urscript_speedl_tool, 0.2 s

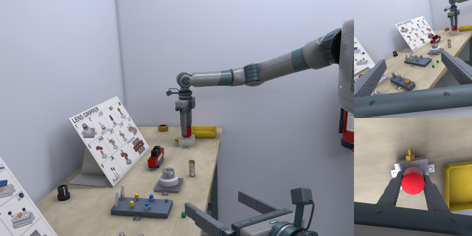R 26 482 1544, 0 100 0, 47 0 88, 46. L 71 352 609, -51 7 86, 86 11 50, 128. Base. Camera 551, -1 26 97, 100 5 0

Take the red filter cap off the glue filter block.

speedl(in_tool([0.000, -0.002, -0.093, 0.00, -0.01, 0.07]), a=5) # right
rq_move(183) # right
speedl(in_tool([0.000, 0.000, 0.000, 0.00, 0.00, 0.00]), a=5) # left
rq_move(0) # left
set_base([0.000, 0.000, 0.00])
